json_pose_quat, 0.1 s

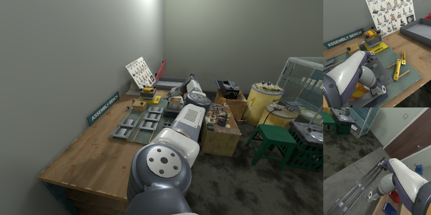R 625 2 275, 0 0 -100, 100 0 0, 96, tips 15 -12 123, 21 106 124, 4 106 125, -13 107 122, -28 104 102. L 279 959 94, 15 39 -91, 88 -47 -5, 96, tips 15 9 123, 23 -122 116, 3 -110 126, -13 -106 122, -38 -122 87. Base. Head 83 31. Camera 61 90 556, 10 85 -52, 99 -12 0
{"right": {"position": [0.625, 0.002, 0.275], "rotation": [0.000, -0.707, -0.707, 0.000], "gripper": 0.096, "thumb": [0.015, -0.012, 0.123], "index": [0.021, 0.106, 0.124], "middle": [0.004, 0.106, 0.125], "ring": [-0.013, 0.107, 0.122], "little": [-0.028, 0.104, 0.102]}, "left": {"position": [0.279, 0.959, 0.094], "rotation": [0.131, -0.840, -0.499, -0.170], "gripper": 0.096, "thumb": [0.015, 0.009, 0.123], "index": [0.023, -0.122, 0.116], "middle": [0.003, -0.110, 0.126], "ring": [-0.013, -0.106, 0.122], "little": [-0.038, -0.122, 0.087]}, "base": [0.000, 0.000, 0.000], "head": [1.450, 0.549]}

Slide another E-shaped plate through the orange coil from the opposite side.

{"right": {"position": [0.625, 0.001, 0.275]}, "left": {"position": [0.278, 0.954, 0.093], "rotation": [0.128, -0.843, -0.499, -0.156], "gripper": 0.095, "thumb": [0.014, 0.002, 0.124], "index": [0.023, -0.123, 0.115], "middle": [0.004, -0.106, 0.127], "ring": [-0.012, -0.102, 0.123]}}
